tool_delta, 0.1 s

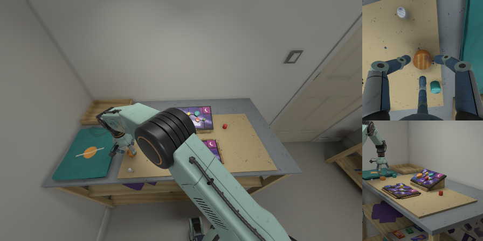R -289 608 340, 0 100 0, -78 0 63, 57, tips 0 -37 147, 31 18 147, -32 18 147. Base. Camera 678, 0 74 68, 100 0 0

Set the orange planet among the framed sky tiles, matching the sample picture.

R498500506500500506501t500500500i500500500m500500500 B500500500
